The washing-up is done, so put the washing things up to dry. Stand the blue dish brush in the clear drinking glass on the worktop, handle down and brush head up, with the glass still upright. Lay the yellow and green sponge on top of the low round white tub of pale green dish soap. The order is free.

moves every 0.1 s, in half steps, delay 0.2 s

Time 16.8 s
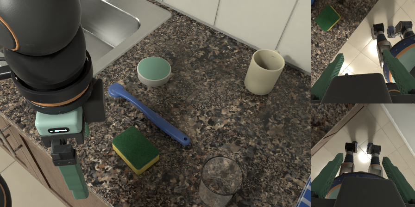C551 R521598235500600499512499401080e517550166 L474594299501600500513500401080e413547334

hold
L502508508500486500500
L508522520500466500500
L512534534500446500500e487498491
L517542543500432500500e485492486
L518546547502424499500e491496492
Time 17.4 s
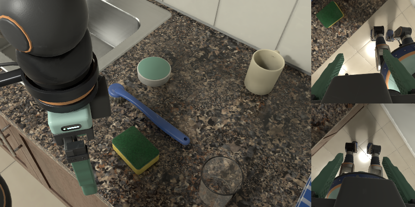C551 R521598235500600499512499401080e517550166 L476598303501600500536499407080e411547334

L518548547502422501500e501504504
L518548547501424502500e504496499
L519546549502424499500e507498502
L519546549504422499500e511502507
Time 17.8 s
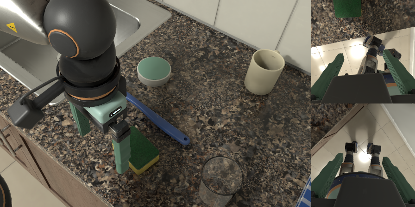C551 R521598235500600499512499401080e517550166 L480609313499600500581500441080e411547333

L518548547502422499500e515494502
L518548547502422499500e519482494
L518544547502424499500e525478494
L518546547502424499500
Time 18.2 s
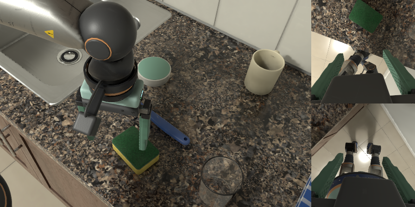C551 R521598235500600499512499401080e517550166 L484619324499600501600501496080e415545334

L519548549504422499500
L516558545504428499500
L514572540502438499500
L511574528502456499500
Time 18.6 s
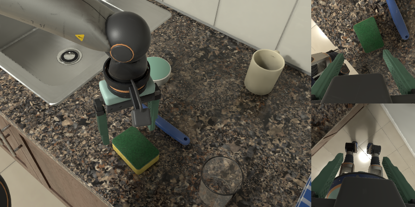C551 R521598235500600499512499401080e517550166 L488631334499600501586501550080e422542334

L504562513502480499500e536508514
L501540504502494499500
L500516500
hold
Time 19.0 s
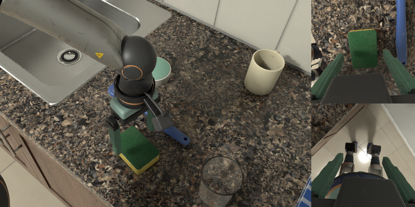C551 R521598235500600499512499401080e517550166 L489644338498600501574500567080e430544338

hold
L502520499
L506542498
L506546498
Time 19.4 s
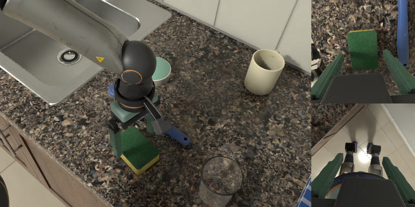C551 R521598235500600499512499401080e517550166 L489646338498600502574500567080e431545339

L502538499500500500472
L500526500
L500514500
hold
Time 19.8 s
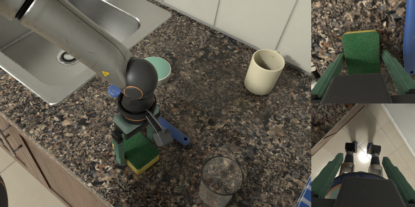C551 R521598235500600499512499401080e517550166 L489655337498600501574501567067e436549342

L500498500
L500480500
L500460500
L499450498
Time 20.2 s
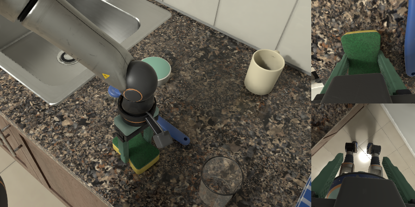C551 R521598235500600499512499401080e517550166 L490654338498600501574500567053e435548342

L498452499
L500470500
hold
hold
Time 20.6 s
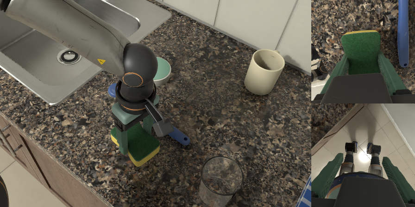C551 R521598235500600499512499401080e517550166 L489644337498600502574500567053e430544338

hold
L504484526
L508470556
L513464578
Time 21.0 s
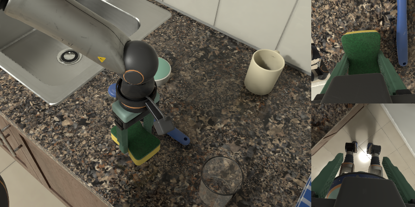C551 R521598235500600499512499401080e517550166 L490643340498600502574500567053e430545338

L514466590
L517474597499500498500e511520516
L518482601
L517490604
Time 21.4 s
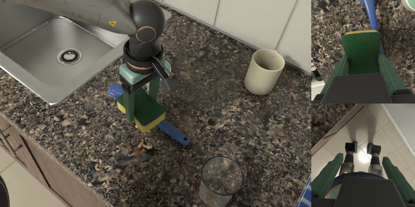C551 R521598235500600499512499401080e517550166 L493636359499600501574500567053e429548341

L519496605
L521500604
L520508601
L517524591
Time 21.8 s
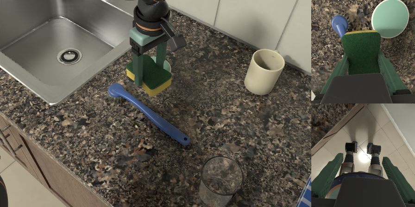C551 R521598235501600499512499401080e517550166 L497635382499600501574500567053e437558347

L515540577
L511550551502500499500
L507552523
L505534509
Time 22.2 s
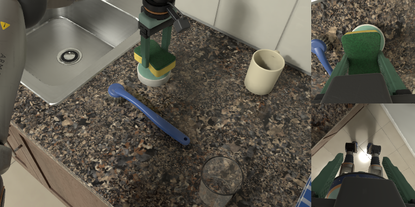C551 R521598235501600499512499401080e517550166 L499641397498600501574501568053e446566350

L503512503
hold
hold
L500500500500500500521
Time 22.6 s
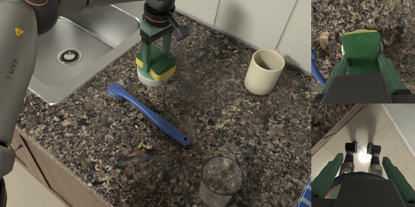C551 R521598235500600499512499401080e517550166 L499647399498600501574500568053e449570351

hold
hold
hold
L500496500500500500506
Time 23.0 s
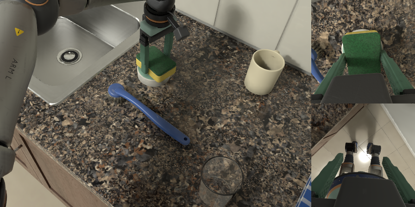C551 R521598235500600499512499401080e517550166 L499647399498600501574500568074e449570351

L500472500
L499440498
L495414489497498497500
L487406479493496492500
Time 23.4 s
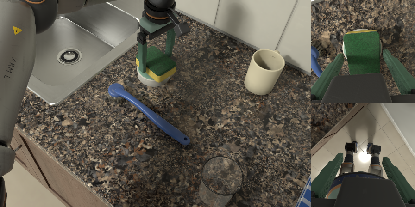C551 R521598235500600499512499401080e517550166 L499641399499600501574500568080e448567350

L480430468490494488500e444478494
L475462457487494485500e435480492
L474478454487492483500e435474486
L472488448484492482500e433468478
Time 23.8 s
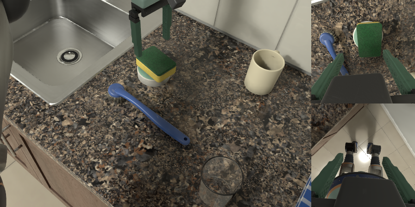C551 R521598235500600499512499401080e517550166 L496626392507600495571498570080e437562349

L465512439481490479500e424478477
L461536432479488477475e417490475
L469560430477488478500e429504480
L483572436480490481500
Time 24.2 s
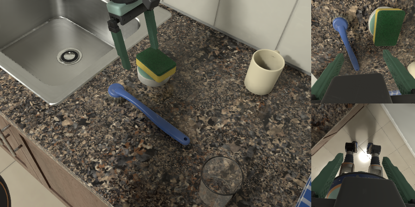C551 R521598235500600499512499401080e517550166 L489628379524596483565496576078e420557344

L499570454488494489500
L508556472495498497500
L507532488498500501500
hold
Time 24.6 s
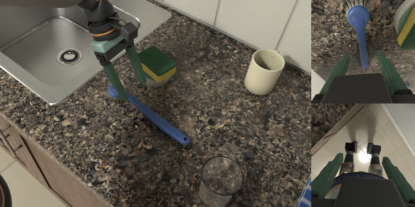C551 R521598235500600499512499401080e517550166 L488642368535591476561498579055e414560343

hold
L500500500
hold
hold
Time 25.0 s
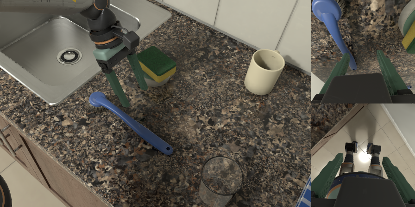C551 R521598235500600499512499401080e517550166 L488643368534591476561498579055e414560343

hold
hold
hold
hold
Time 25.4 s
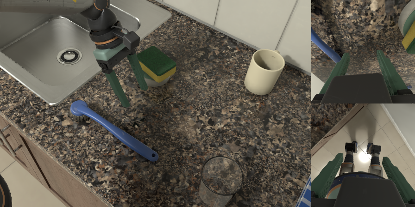C551 R521598235500600499512499401080e517550166 L488643368534591476561498579055e415560343

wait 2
L480498489496496501500
L458496477494494500500
L443494469492494500500
L440496466490492501483
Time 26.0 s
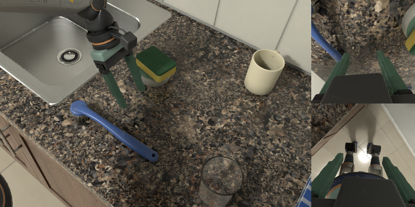C551 R521598235500600499512499401080e517550166 L484643366535590474559500580055e411558341

L439500464490492501500
L443506465490492501500
L470524469492496502500
L499542477
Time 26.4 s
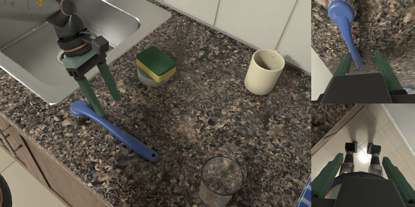C551 R521598235500600499512499401080e517550166 L471643358536588470554506584038e403555334

L514546483
L513540488500500500462
L508526491
L505512494
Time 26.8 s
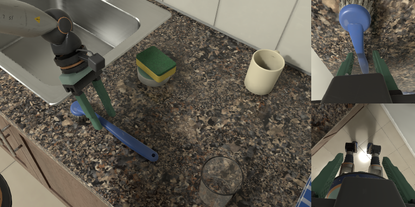C551 R521598235500600499512499401080e517550166 L472652354535588469554508584029e404557336

hold
hold
L502474499
L503442497497496503500
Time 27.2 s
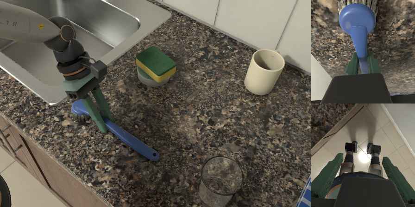C551 R521598235500600499512499401080e517550166 L472653353536588469554508584016e405558337

L510416493491486505500
L523406485481474506500
L537412478468460512500
L548424473459448516500
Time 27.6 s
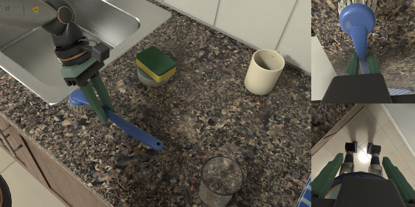C551 R521598235500600499512499401080e517550166 L475637351536587466544516588016e404551332

L552430470456444520500
L552432470454444522500
L551434468455446524500
L552434470453446525500e527482498
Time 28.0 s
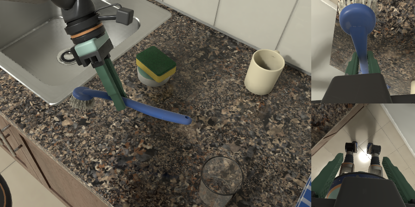C551 R521598235500600499512499401080e517550166 L486621345540580455502548588016e410544331

L552438470452448527500e515500508
L551442468450450530500e516504512
L551448468451454531500e519504513
L552452470452454533500e526496509
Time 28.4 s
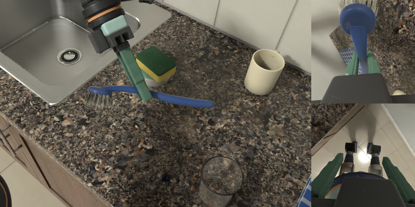C551 R521598235501600499512499401080e517550166 L497608338544571445460571558016e415542331

L552458470450454534500e531494507
L550466470448456536500e528500510
L550470470449460538500
L552476470449462538500
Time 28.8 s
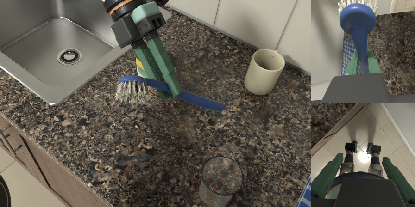C551 R521598235500600499512499401080e517550166 L509598331548560436428569511016e421542334

L552482470448464541500
L552488470446466541500
L550494472448468543500
L550498472450470542500
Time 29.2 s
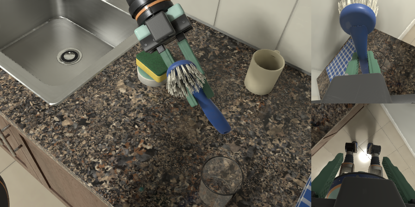C551 R521598235500600499512499401080e517550166 L520594325550548428414539467016e431540335

L541498477458476535500
L528498483468484526500
L514498492483492513500
L504500499495498504500
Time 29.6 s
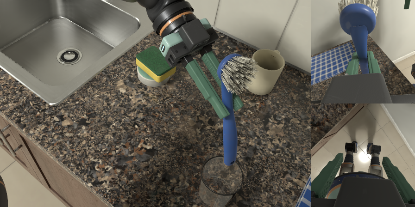C551 R521598235500600499512499401080e517550166 L529594320552538423417501445016e440541336

L500500500
hold
L500504500
L497522503495500497500
L496542507490500495500e504532526
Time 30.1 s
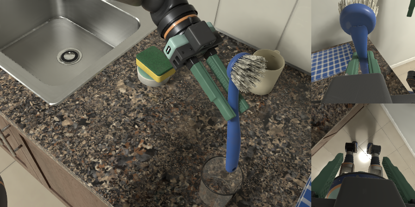C551 R521598235500600499512499401080e517550166 L530594319552537423417499444016e440541336

L495554512485498492500e504546534
L496560514485498492500
L495562512485498492500
L495562512485498492500
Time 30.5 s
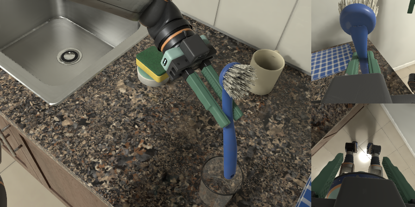C551 R521598235500600499512499401080e517550166 L529604321554528421418498443016e441551344

L495562512485500492500
L495558512488500493500
L497546509490498495500
L497528505493500496500
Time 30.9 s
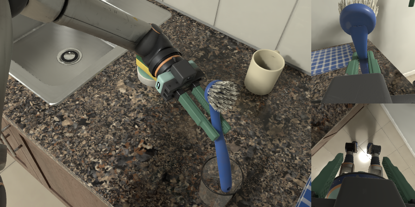C551 R521598235500600499512499401080e517550166 L527617324556515418418496443016e441567351

L499514502
hold
hold
hold
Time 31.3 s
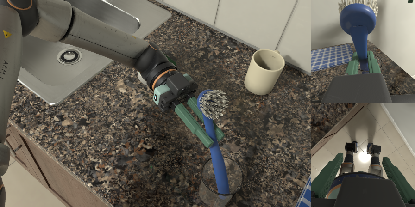C551 R521598235500600499512499401080e517550166 L527623325556510418418496443016e440573352

L500500500500500500539
hold
hold
hold
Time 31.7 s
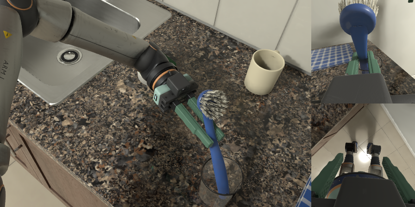C551 R521598235500600499512499401080e517550166 L527623325556510418418496443024e440573352

hold
hold
hold
hold
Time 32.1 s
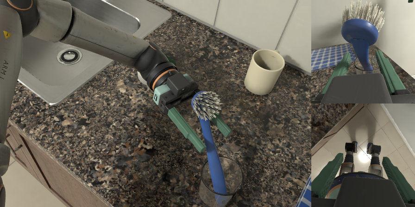C551 R521598235500600499512499401080e517550166 L527623325556510418418496443055e440573352

L491498511500500500525
L478496532
L467486550
L458472561
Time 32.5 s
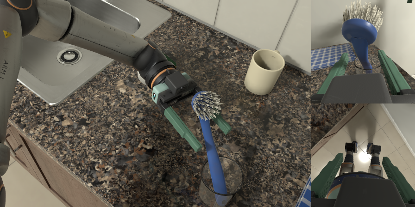C551 R521598235500600499512499401080e517550166 L525622328556510418418496443069e440572352

L458454561
L466434548500500500500e499452484
L474420533502500499500
L482414522502500501500
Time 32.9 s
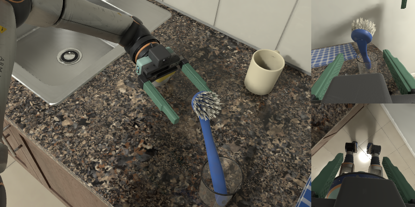C551 R521598235500600499512499401080e517550166 L516613340557511418418495443080e439564350

L487418519
L489430514
L492452509
L497478505
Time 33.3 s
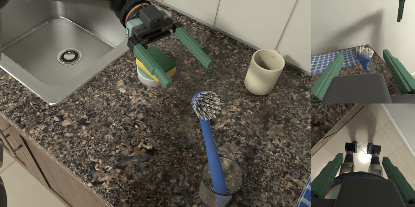C551 R521598235500600499512499401080e517550166 L513596345557512418418496443080e437555346

hold
hold
hold
hold
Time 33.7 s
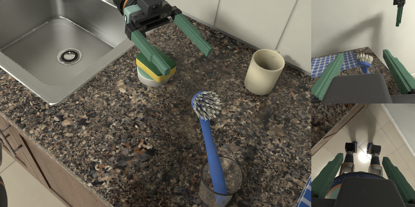C551 R521598235500600499512499401080e517550166 L513593345557512418418495443080e437554345

L500500500
hold
hold
hold
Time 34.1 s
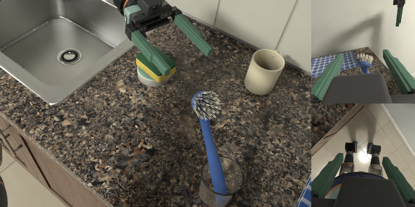C551 R521598235500600499512499401080e517550166 L513593345556512418418495443080e437554345

hold
hold
hold
hold
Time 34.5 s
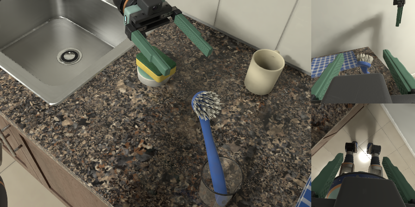C551 R521598235500600499512499401080e517550166 L513593345556512418418495443080e437554345

done
